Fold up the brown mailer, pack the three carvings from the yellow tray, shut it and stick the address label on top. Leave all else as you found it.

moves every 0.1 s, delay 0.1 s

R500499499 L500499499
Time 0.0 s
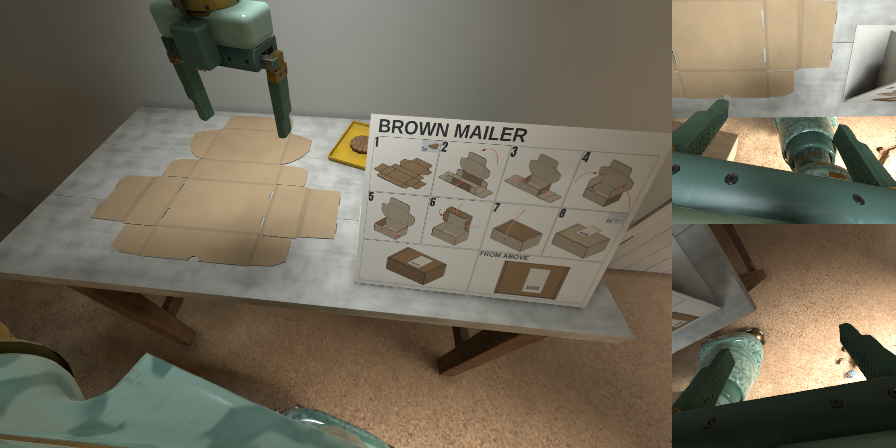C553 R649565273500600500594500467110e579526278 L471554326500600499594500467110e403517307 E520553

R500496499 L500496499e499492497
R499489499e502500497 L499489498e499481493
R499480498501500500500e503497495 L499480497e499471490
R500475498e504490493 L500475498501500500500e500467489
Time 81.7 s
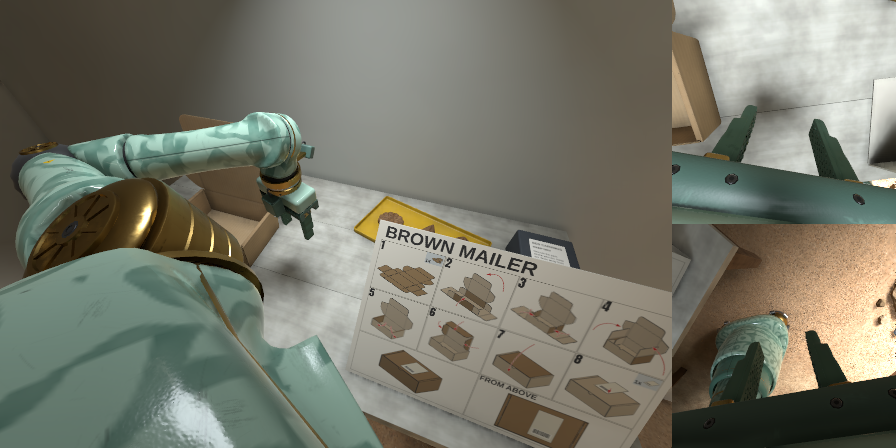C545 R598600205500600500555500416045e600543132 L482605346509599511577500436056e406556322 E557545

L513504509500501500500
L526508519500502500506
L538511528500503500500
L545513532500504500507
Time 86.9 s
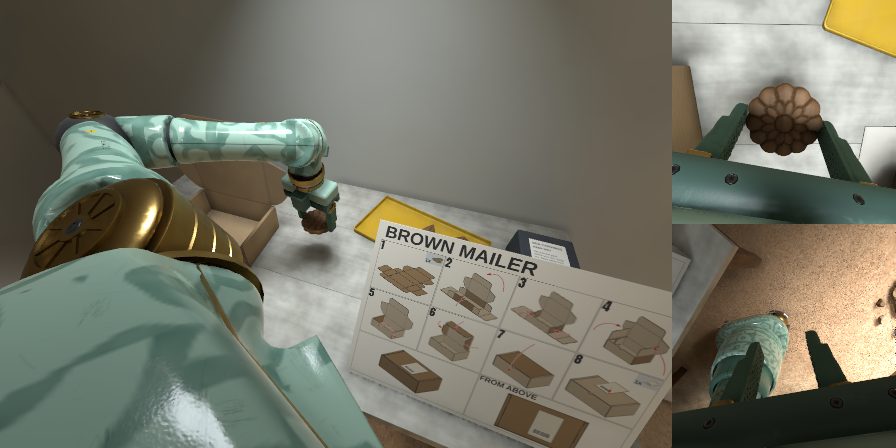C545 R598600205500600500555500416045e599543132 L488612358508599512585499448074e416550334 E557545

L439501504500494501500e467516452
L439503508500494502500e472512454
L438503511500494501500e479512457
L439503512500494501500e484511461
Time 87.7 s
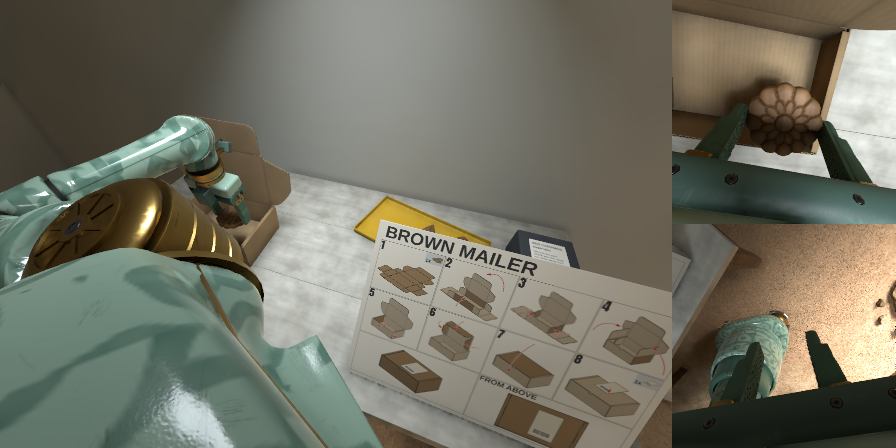C545 R598600205500600500555500416045e600543132 L436613365506599513593499463074e395562297 E557545

L459502507500497501500e498502490
L476501504500498501500e499502494
hold
hold
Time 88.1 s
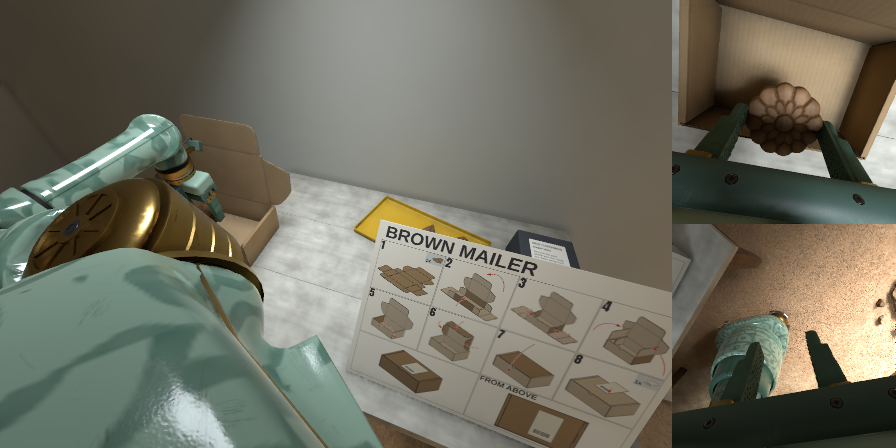C545 R598600205500600500555500416045e600543132 L422614368505599513594500467074e394564292 E557545

hold
hold
L501512502
L503524505e503507504
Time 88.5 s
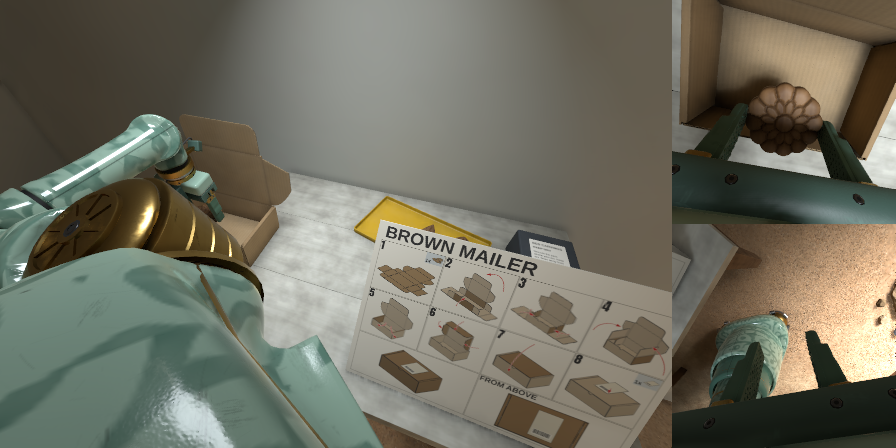C545 R598600205500600500555500416045e600543132 L422615368505599513594500467074e394564292 E557545

L503531506e502501506
L503532505e500495506
L502529503e500494507
L501525501e500495506
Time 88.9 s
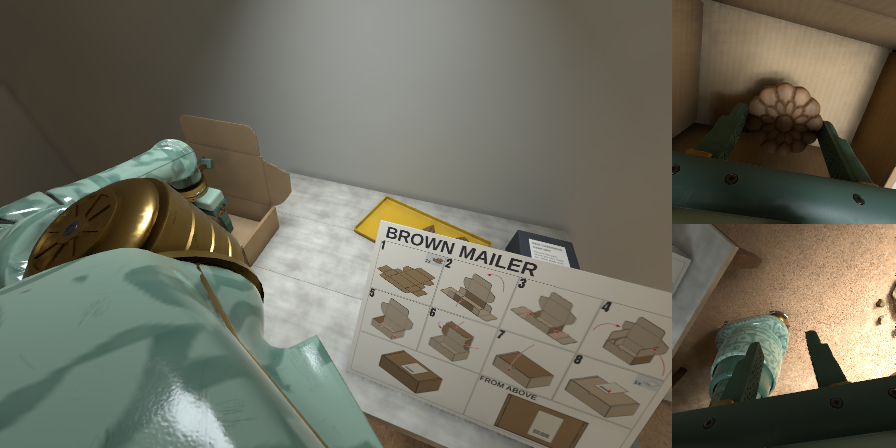C545 R598600205500600500555500416045e600543132 L424629370504599512595500467074e395565295 E557545

L501522500e500495505
L499519500e500493506
L500513500
L500508499
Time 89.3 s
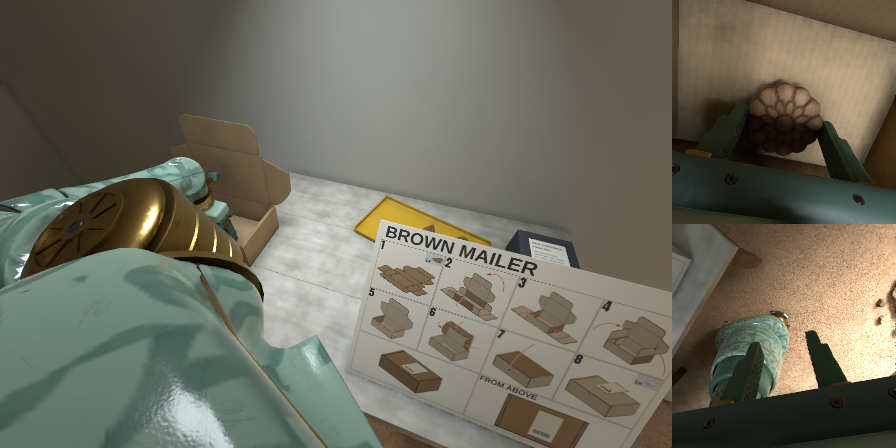C545 R598600205500600500555500416045e600543132 L424638371504599513595500467074e396562298 E557545

L500503500
L499501500500500500510
L500500500500500500509
hold
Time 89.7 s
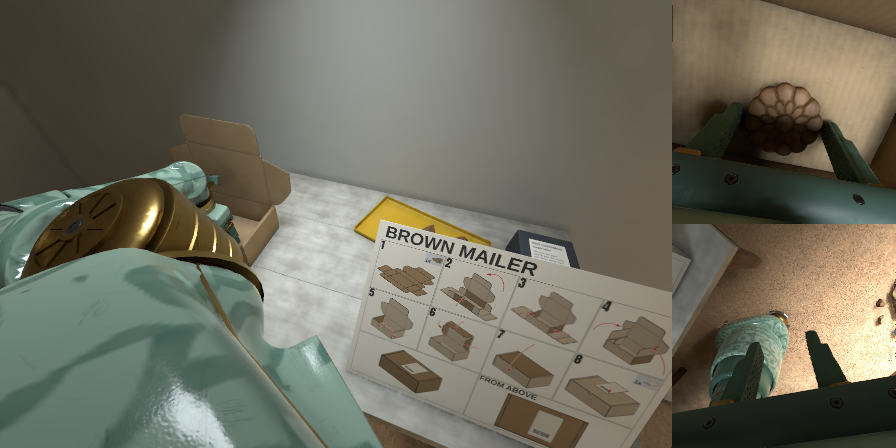C545 R598600205500600500555500416045e600543132 L424640371505599513594500467084e396563299 E557545

hold
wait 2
L500486500
L499470499
Re500500500 L499458497e493481493
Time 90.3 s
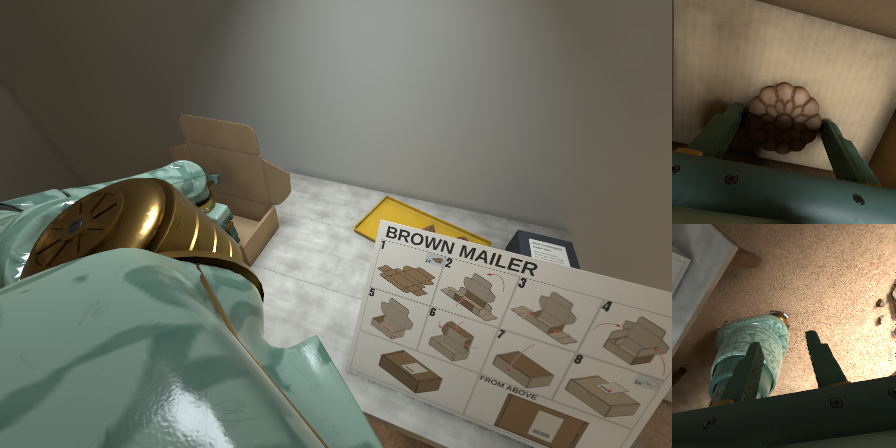C545 R598600205500600500555500416045e600543132 L424637371504599513595500467083e395561299 E557545

L500450496e493478491
L509450494500501500500e495476496
L522456492500502500500e497477500
L540474491500504500500e501485509
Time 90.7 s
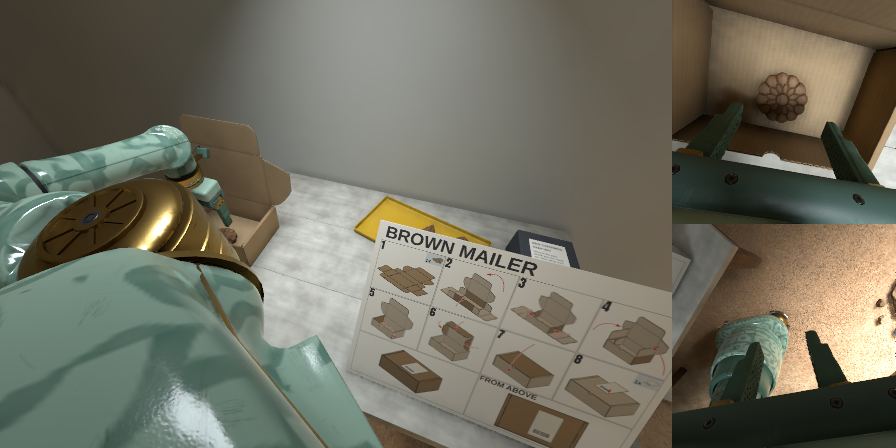C545 R598600205500600500555500416045e600543132 L425617369505599513594500467083e393552296 E557545

L556492490500506500500e507491523
L563499489500506500500e511493531
L564500488500506499500e514496534
L563500487499507499500e519496539
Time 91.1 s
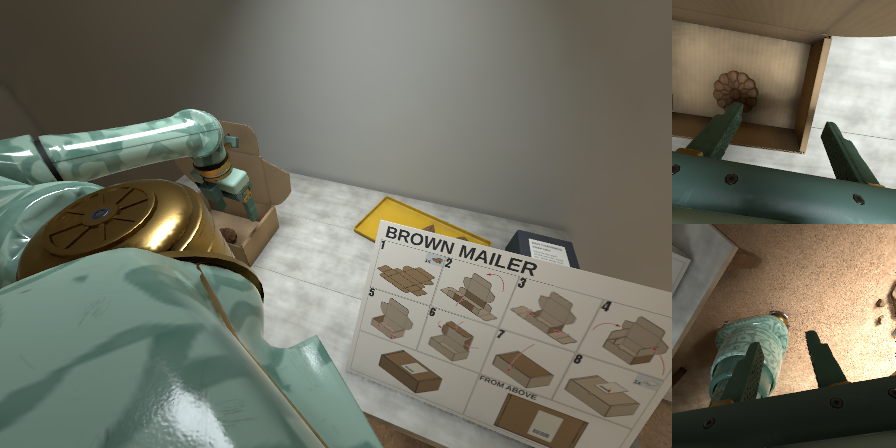C545 R598600205500600500555500416045e600543132 L447611364505599513592501460083e395547304 E557545

L564500488499507499500e525495544
L564501490500507499500e531498546
L564501493500507499500e537498547
L564501500500508499500e545498548
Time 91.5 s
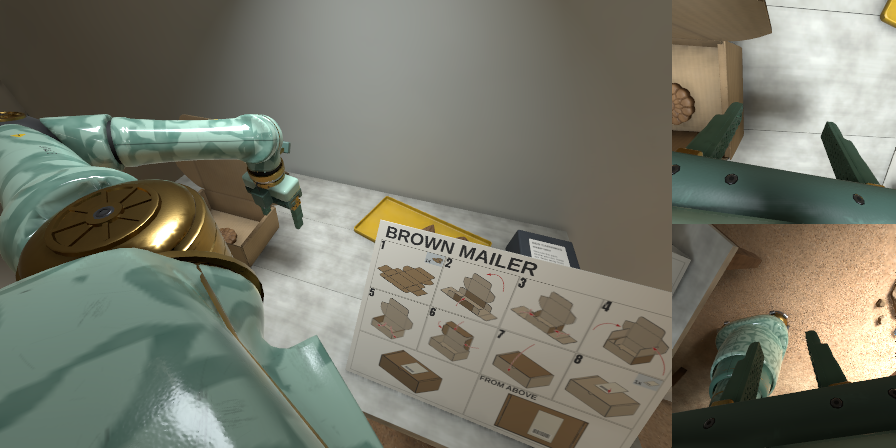C545 R598600205500600500555500416045e600543132 L475611359506599512587500451083e405545323 E557545

L563504508500509500500e551498545
L560506519500510500500
L558506526500510499500
L557507528500510499500
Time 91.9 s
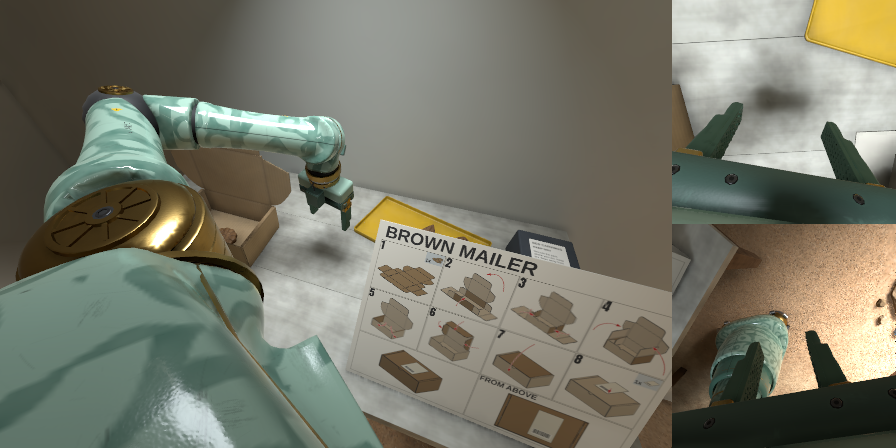C545 R598600205500600500555500416045e599543132 L502613362507599511580501440083e427544342 E557545

L557507527500510499495
L559508519501508499500
L561509511501505499492e560501510
L562510501501503499500e562502505
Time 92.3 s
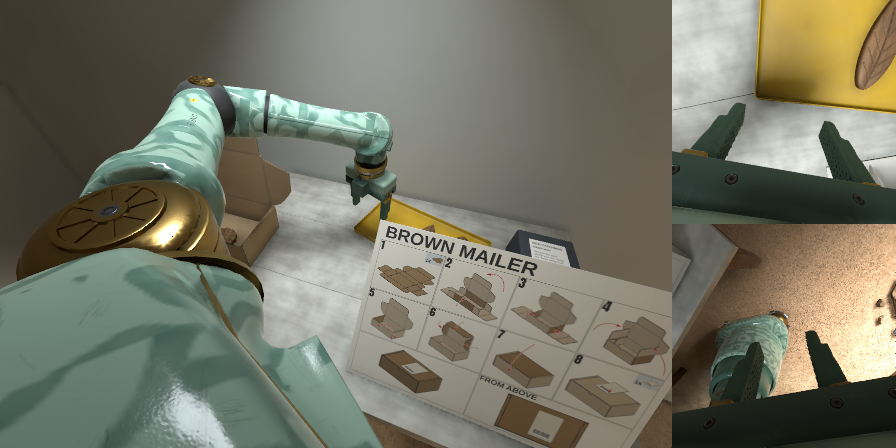C545 R598600205500600500555500416045e599543132 L527616373509599509571500430078e453544352 E557545

L561509495501501499496e560504500
L552509492
L542506493
L523502497
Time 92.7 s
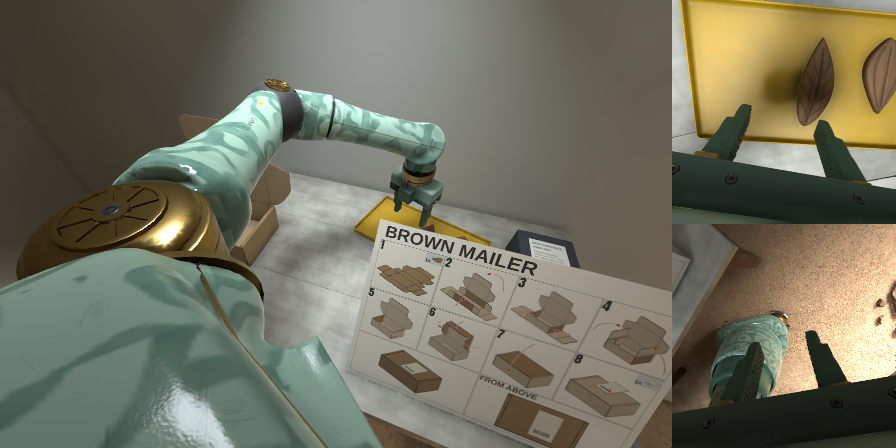C545 R598600204500600500555500416045e599543132 L552621371509599509569500428066e478546353 E557545

L507500500
hold
hold
L503511499500499500500
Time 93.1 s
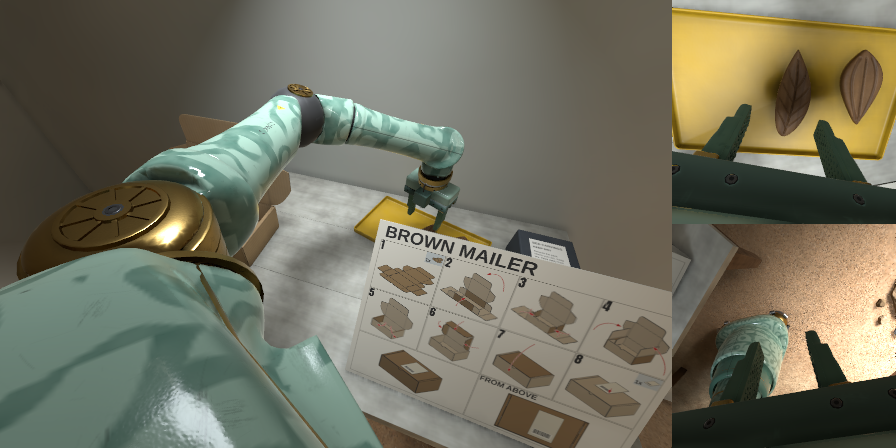C545 R598599204500600500555500416045e599543132 L559621370510599509569500428066e485547351 E557545

L508522498500498500503
L509526498500497500500
L506526498
L503523499501499499500
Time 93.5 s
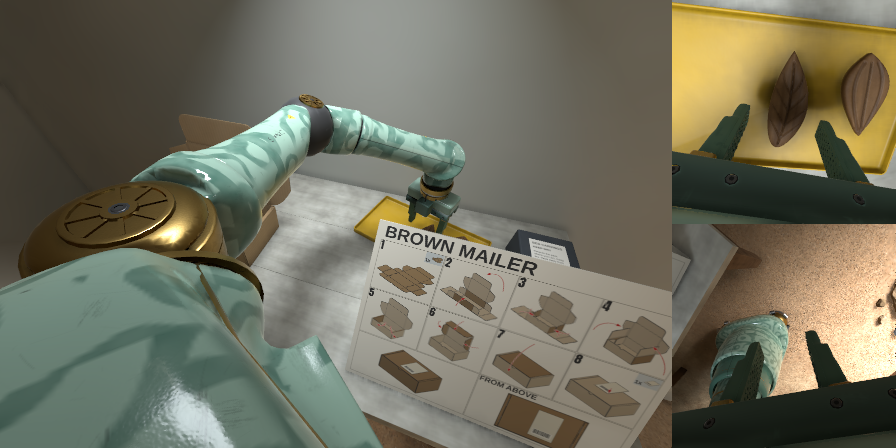C545 R598599204500600500555500416045e599543132 L562629369509599509571500430069e489551350 E557545

L501519499
L500513500
L500508499500500500500
L500503500
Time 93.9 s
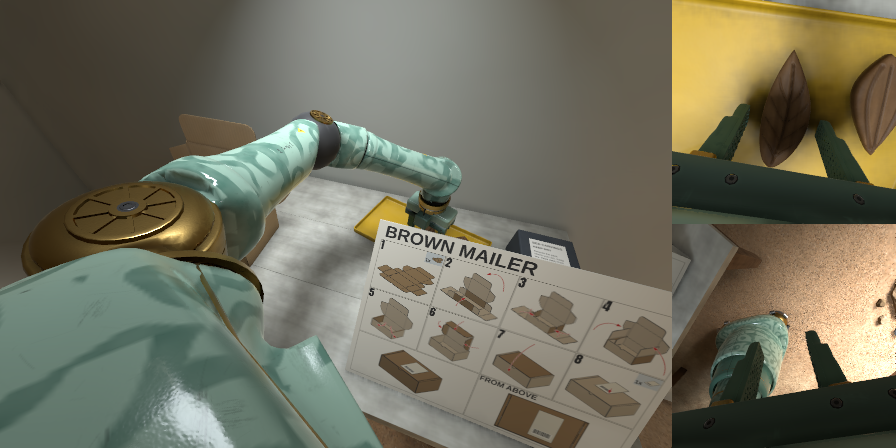C545 R598599204500600500555500416045e599543132 L562638369510599510572500430069e491556348 E557545

hold
hold
L499499500500500500463
hold
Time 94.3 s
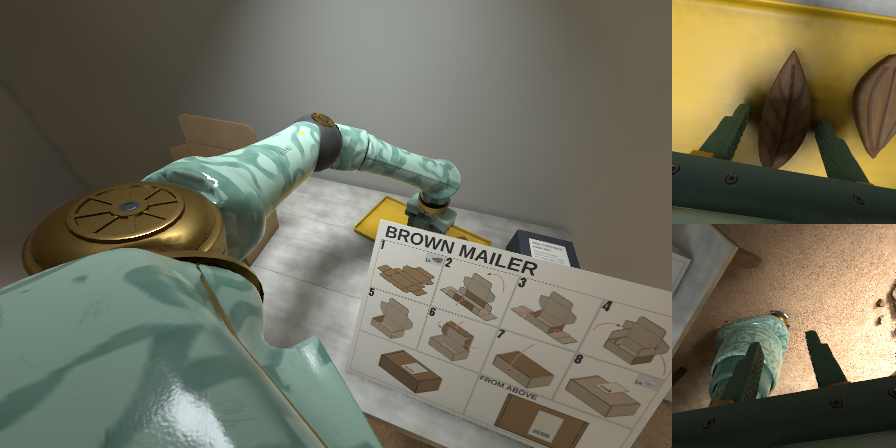C545 R598599204500600500555500416045e599543132 L563639369510599510572500431069e492556348 E557545

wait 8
L500499499
hold
hold
hold
L500484500
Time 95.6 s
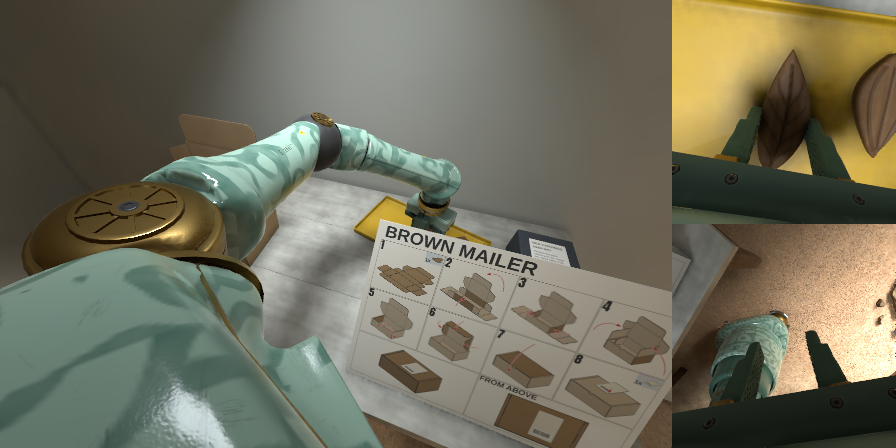C545 R598599204500600500555500416045e599543132 L562639369510599510572500431046e492556348 E557545

L499468500
L493459501500499500500
L482460503500498500500e477476508
L465470507500496500500
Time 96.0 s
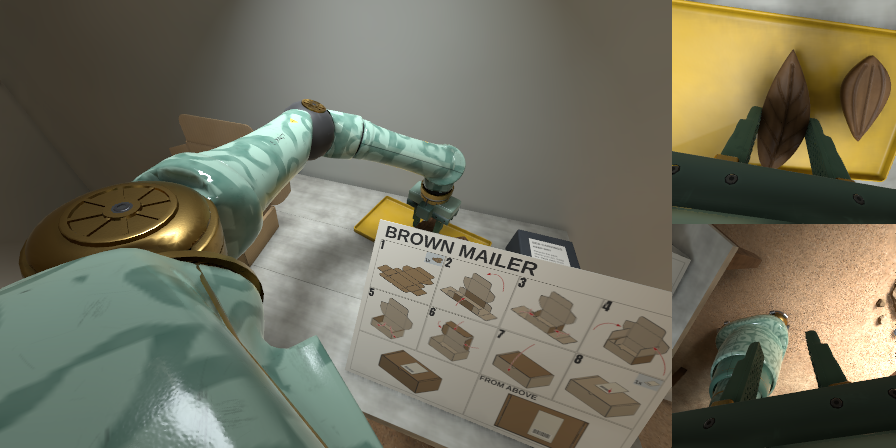C545 R598599205500600500555500416045e599543132 L561628369510599511572500431046e488551350 E557545

L449481509499494500500
L441488509499493501500
L439489506499493501500
L439490498499492501500
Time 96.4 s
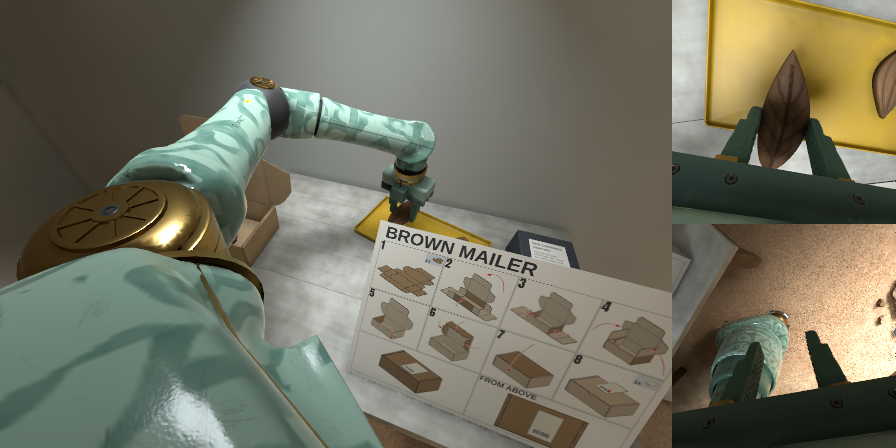C545 R598600205500600500555500416045e600544132 L542618373509599511577500437046e468544353 E557545

L439491491500490500500
L442492482500489500500
L444492476499488501500
L444492474499488501500
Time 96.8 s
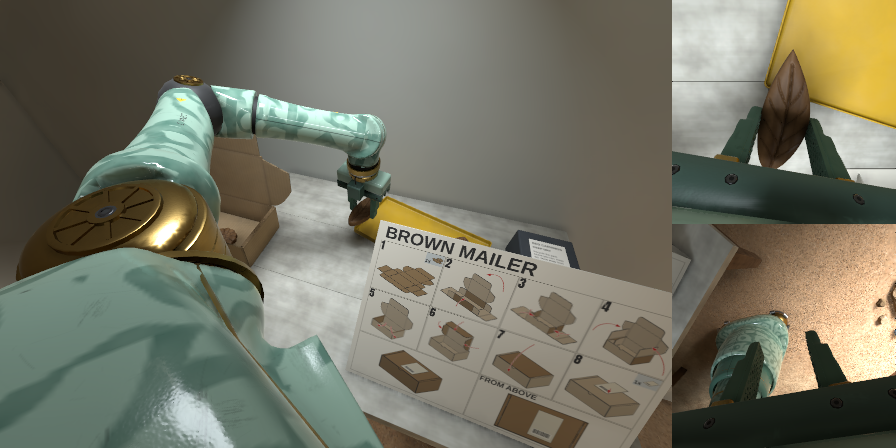C545 R598600205500600500555500416045e600544132 L517615369508599513585499448046e442543349 E557545

L443493475499488501500
Re500500499 L441496483499489501500e448506465
L439498493500490501500e449508459
L439500503500492501500e455507457
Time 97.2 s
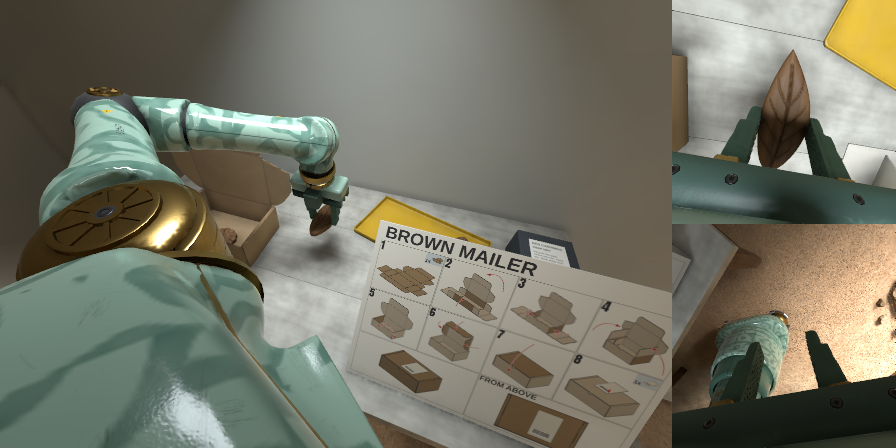C545 R598600205500600500555500416045e599543132 L492612360506599513593500464046e419544337 E557545

L439501511499493501500e464505459
L439502516499493501500e471503462
L440502518500494501500e477504465
L441502518500494501500e482506469
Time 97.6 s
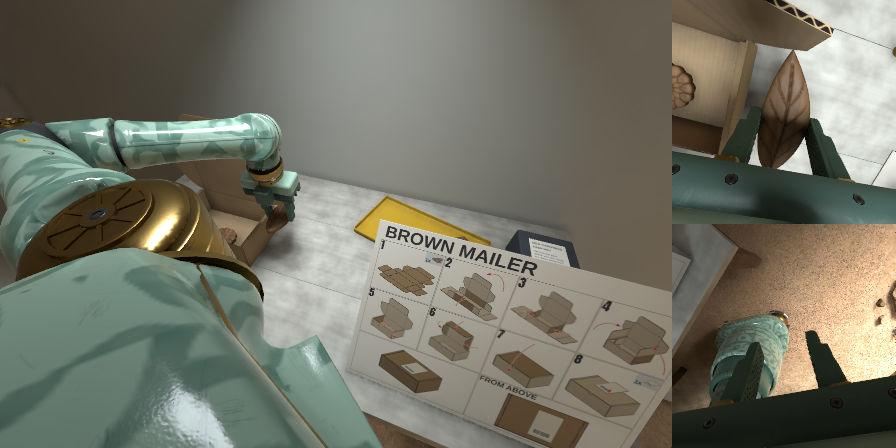C545 R598600205500600500555500416045e599543132 L466612364504599513597499474046e402547318 E557545

L441502518500494501500e487507474
L441502519500494501500e490507478
L441502519501494500500
L441502518501494500500
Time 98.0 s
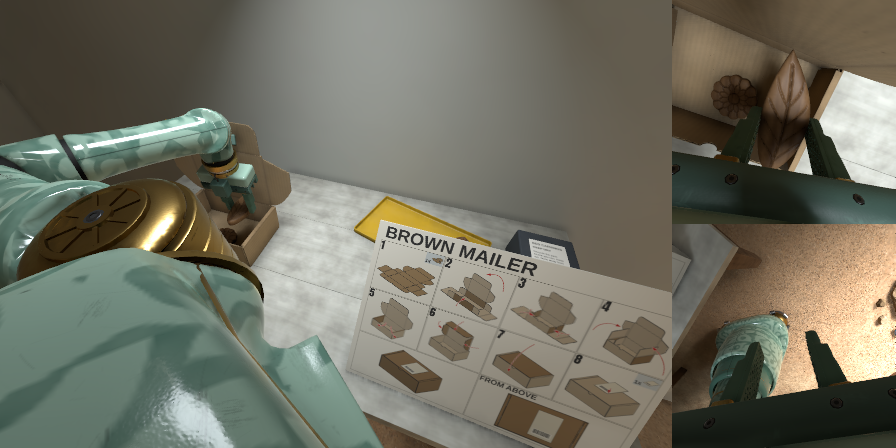C545 R598600205500600500555500416045e600543132 L441613372503599513598500483046e396550307 E557545

L443502518500494501500e498506493
L451502516500495501500e500508497
L461501512500496501500
L478500507
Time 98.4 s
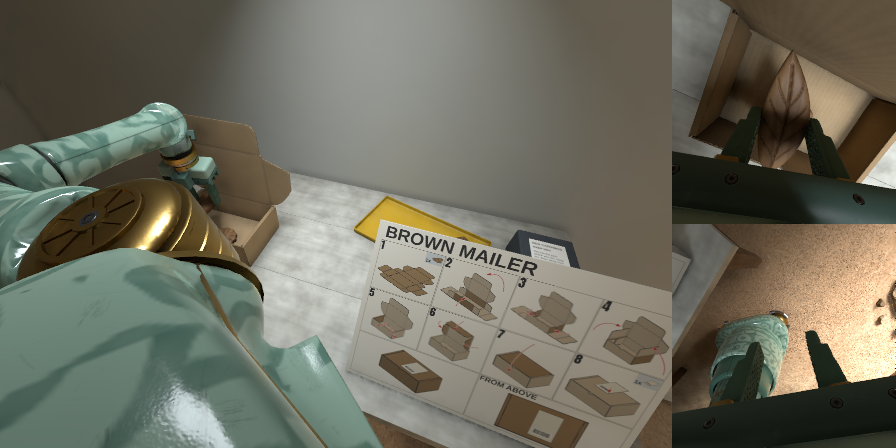C545 R598600205500600500555500416045e600543132 L417614380502599513600499491046e395553303 E557545

hold
L499499501
hold
L500502500
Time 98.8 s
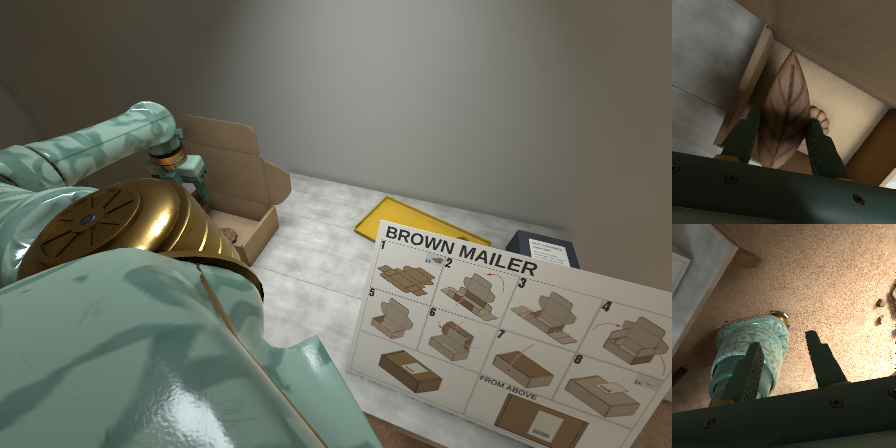C545 R598600205500600500555500416045e599543132 L411614382501599514600500493046e395553303 E557545

L501512501
L502523503
Re500500500 L502530503e504515504
L501532503e505516503
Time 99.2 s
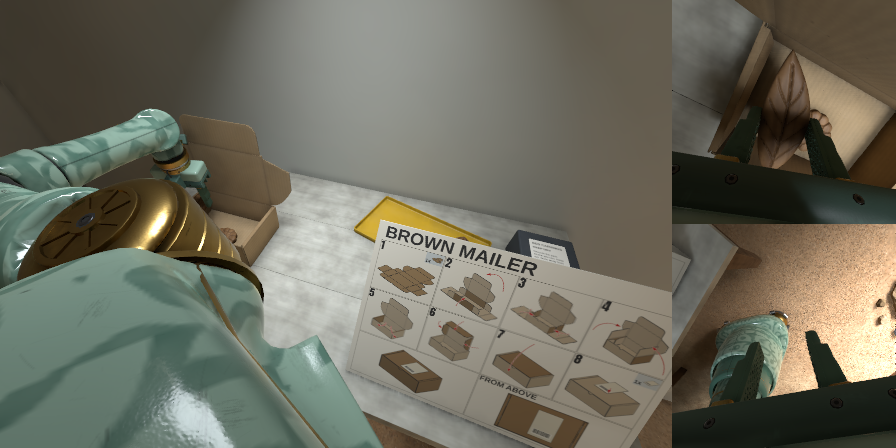C545 R598600205500600500555500416045e600543132 L412620383501599513600500493046e396554305 E557545

L501529502e505515503
L501525500
L501521499
L500518500
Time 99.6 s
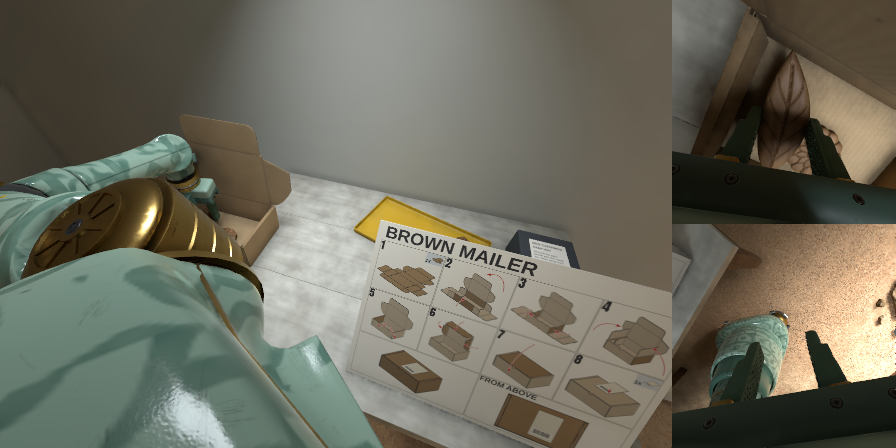C545 R598600205500600500555500416045e600543132 L412633384501599514600500493046e398561306 E557545

L500513500
L500508500
L500504499
L500501499500500500510
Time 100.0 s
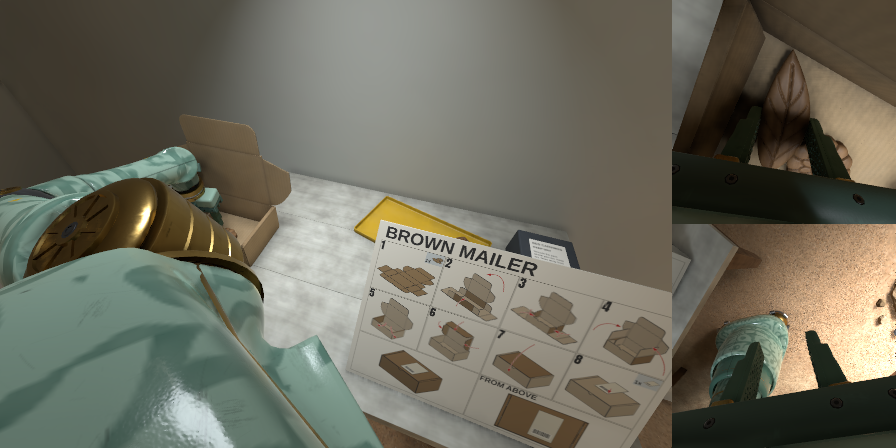C545 R598600205500600500555500416045e600543132 L412639384501599514600500493046e399563307 E557545

L500499500500500500509
L500499500
hold
hold
hold
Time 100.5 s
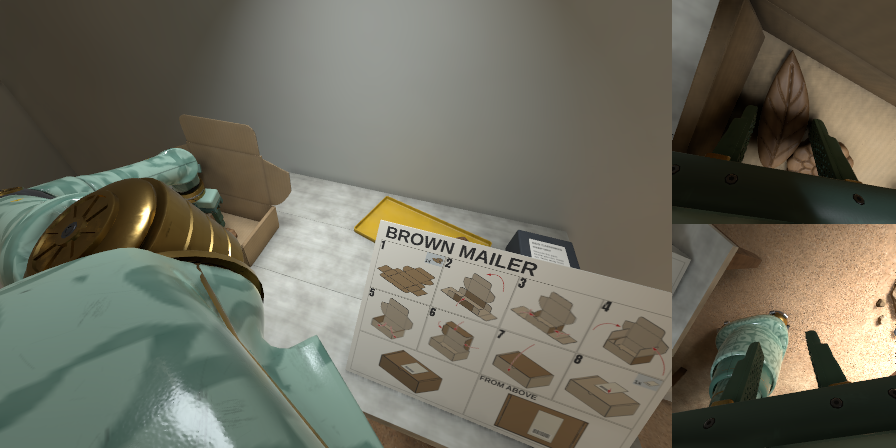C545 R598600205500600500555500416045e600543132 L412639384501599514600500493055e399563307 E557545

L499486500
L499471500e495490495
L499459498e493486493
L500451496e491480493
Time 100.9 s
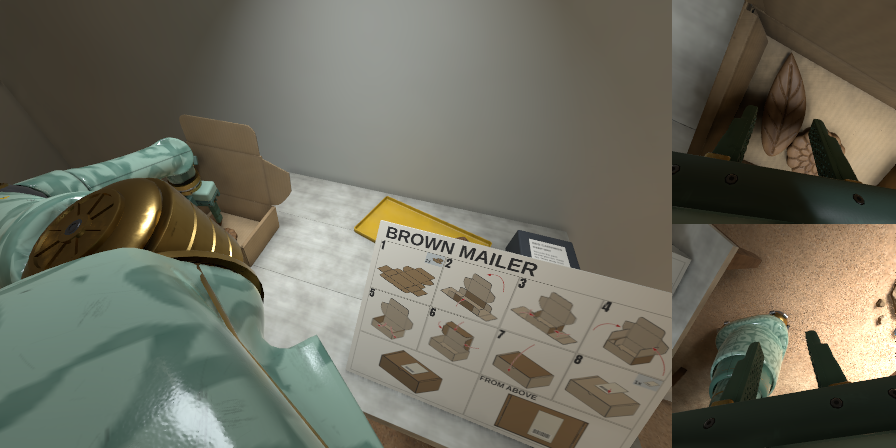C545 R598600205500600500555500416045e600543132 L412631383501599514600500493055e398561306 E557545

L508450493500501500500e493477493
L519455490500502500500e494478494
L536473486500504500500e497484498
L552491483500505500500e500491503
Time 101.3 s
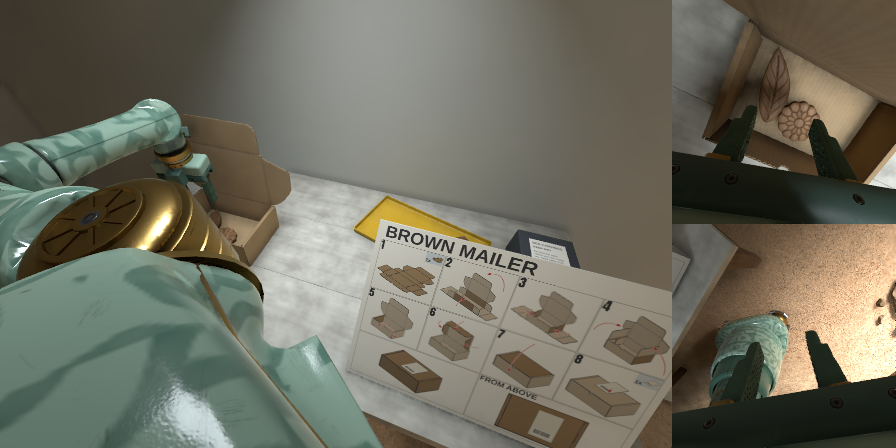C545 R598600205500600500555500416045e600543132 L418611380501599515600500490055e395552303 E557545

L560500481499506500500e503495509
L561501480499507500500e505494514
L562500480500507499500e508494519
L562500480500507499500e512495525
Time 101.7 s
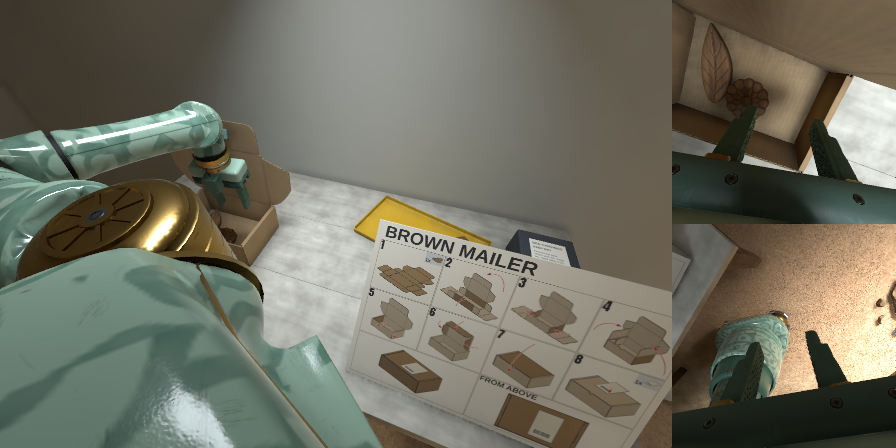C545 R598599204500600500555500416045e599543132 L443610371502599514598501481055e396548306 E557545

L561501480499507499500e517495531
L562501480499507499500e520496534
L562500481500507499500e526495538
L562500484500507499500e533497541
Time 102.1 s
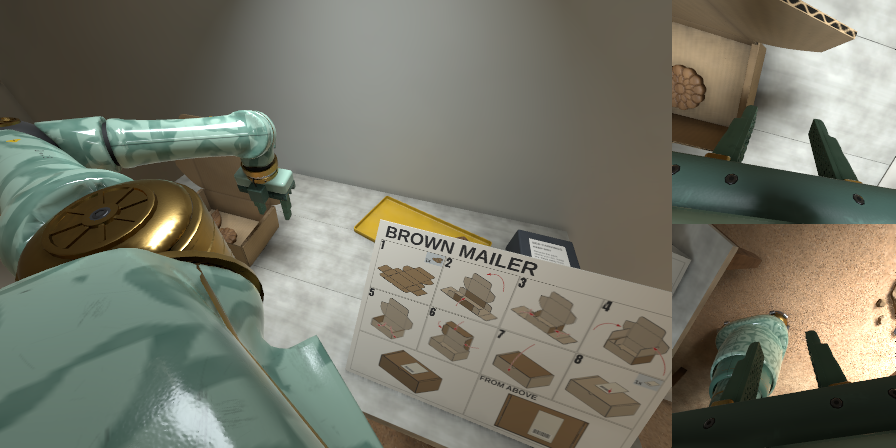C545 R598600205500600500555500416045e600543132 L470611363503599514596501471055e403546319 E557545

L562502491499508499500
L563504500500510499500
L561505512500512499500
L558506521500513500500
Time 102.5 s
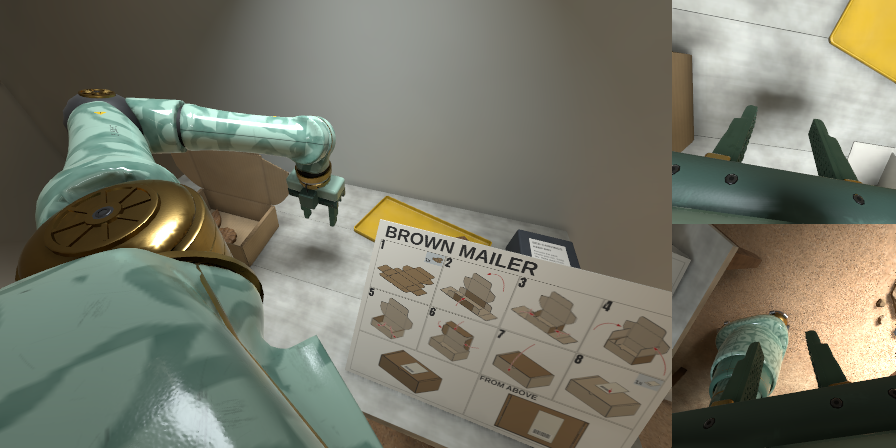C545 R598599204500600500555500416045e599543132 L496612360505599513591501459055e420544337 E557545

L557507526500513499500
L558507526500512499503e555498521
L559507519500510499500e560497517
L561506510501508499504
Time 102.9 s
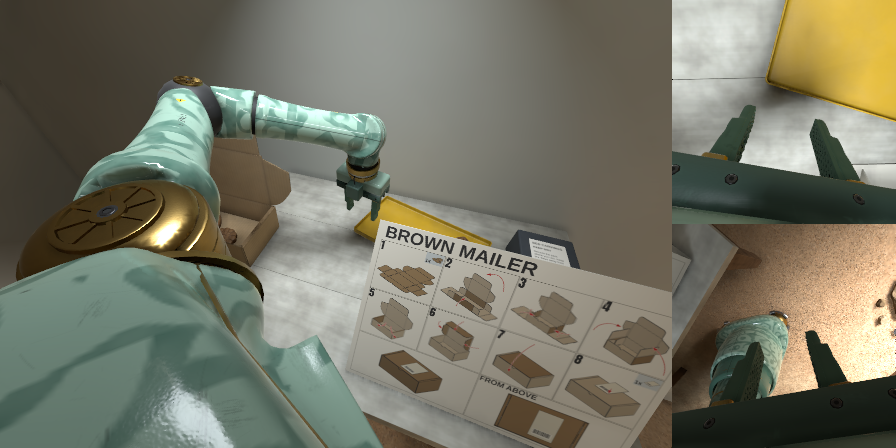C545 R598600205500600500555500416045e600543132 L522615370507599511582500443058e445544350 E557545

L561506500501505499500
L561506491501502499505
L561506486501501499500
L561505483501501499505
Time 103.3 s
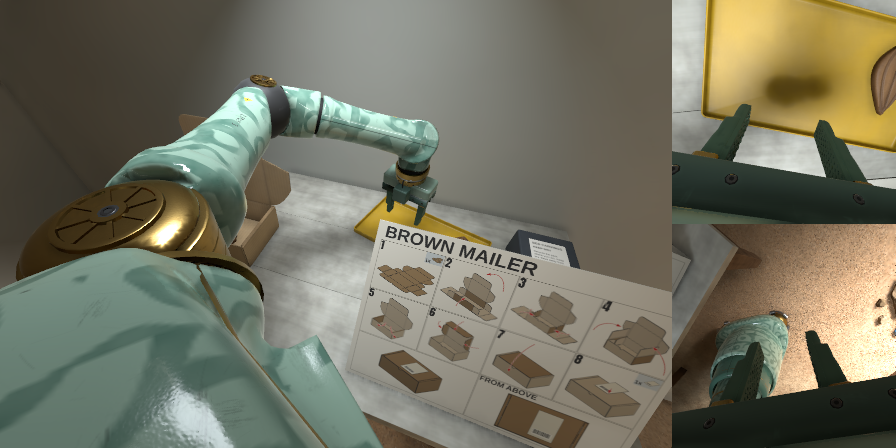C545 R598600205500600500555500416045e599543132 L549618369508599510578500438067e471544353 E557545

L560505482
L558505482501500499503
L551504484
L540503488
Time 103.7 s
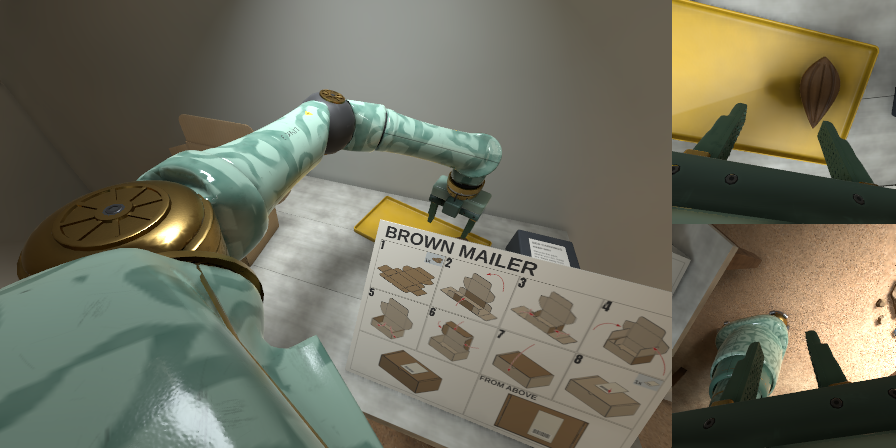C545 R598600205500600500555500416045e599543132 L574621361508599511578500437075e497547347 E557545

L522501494
hold
hold
hold
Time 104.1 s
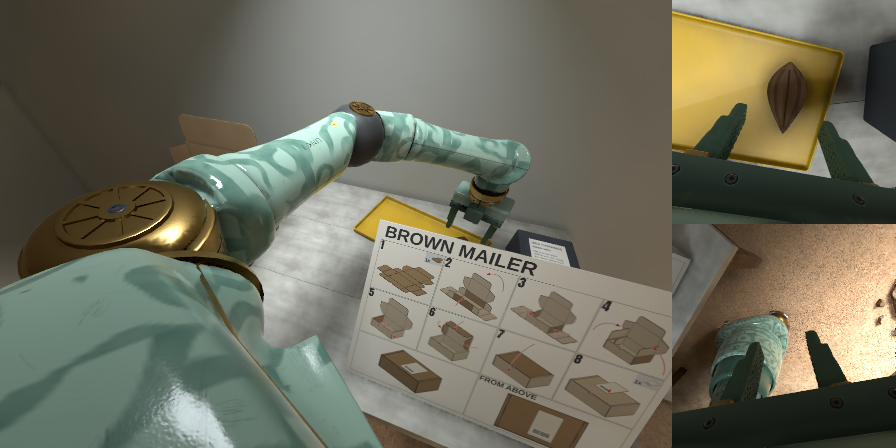C545 R598600205500600500555500416045e599543132 L582622358509599511578500437075e508550342 E557545

L500500500500500500500
L500500500
L502505502502498498500
L505514504506495496500e502503498
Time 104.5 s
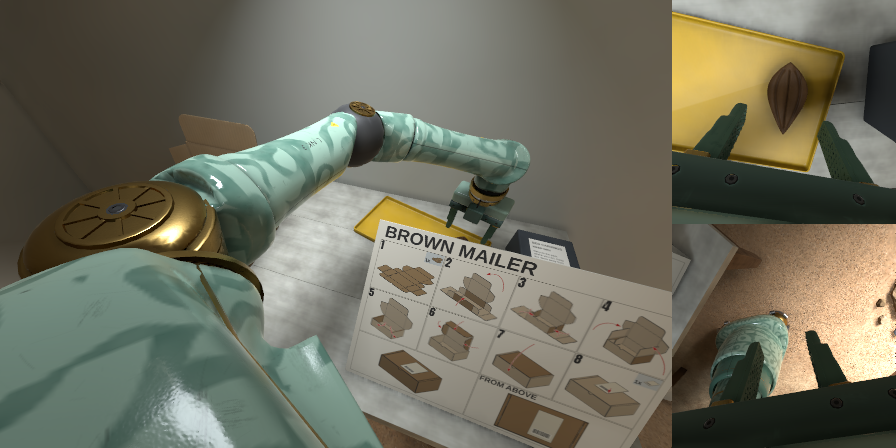C545 R598600205500600500555500416045e599543132 L583622359509599511578500438075e508550342 E557545

L507521504508493494500e504506497
L507524504508493494500
L504525504506495496500
L501523502503497498500
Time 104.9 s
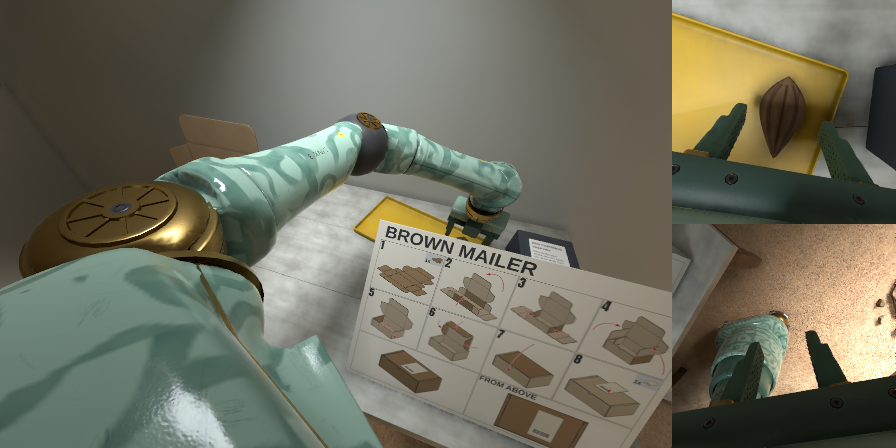C545 R598600205500600500555500416045e599543132 L586632360514596523584500445075e509553340 E557545

L500517500
L500511500501500499500
L500506500
hold
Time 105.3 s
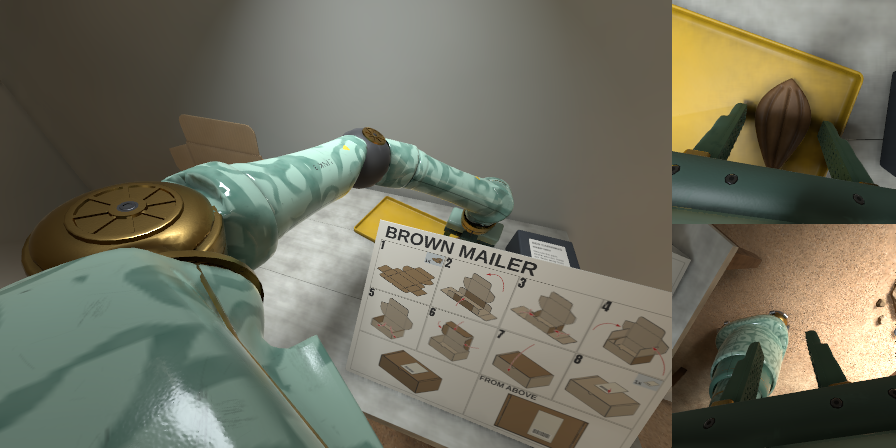C545 R598600205500600500555500416045e599543132 L586639361515596525585500447075e511558338 E557545

hold
L499499499500500500465
hold
L500499500
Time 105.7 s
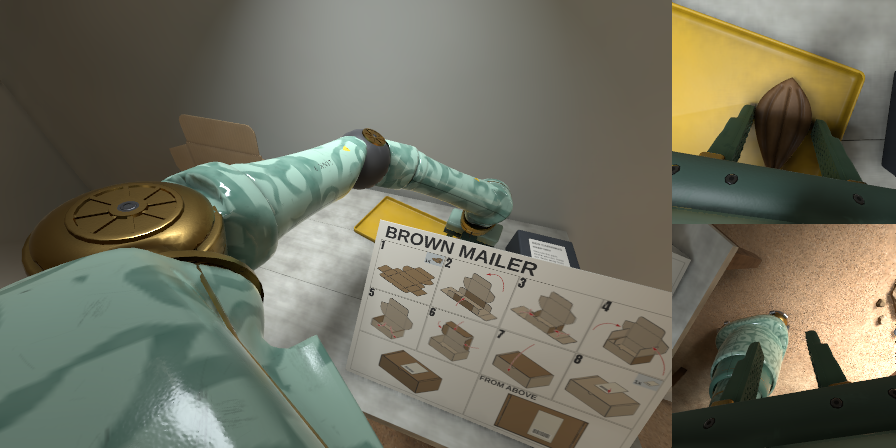C545 R598600205500600500555500416045e599543132 L586639361515596525585500447055e511558338 E557545

hold
hold
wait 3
L500484500
L499469500
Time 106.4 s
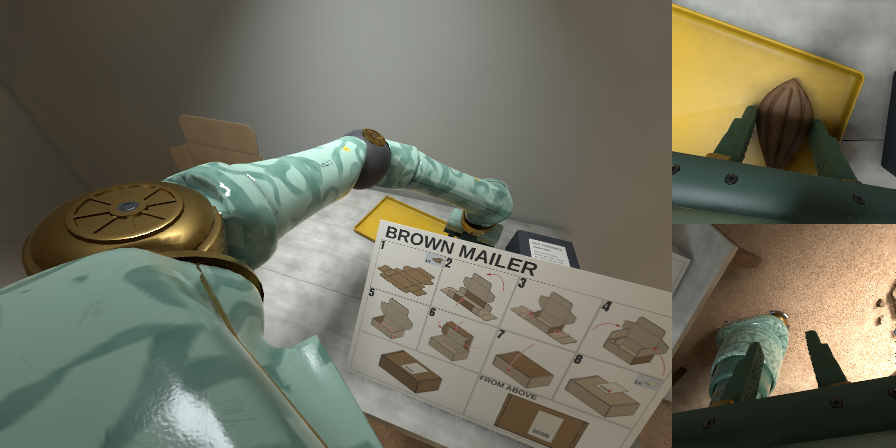C545 R598600205500600500555500416045e599543132 L586639361515596525585500447054e511558338 E557545

L492461502
L483461505e479474516
L467471512e466477520
L452484517499499500500
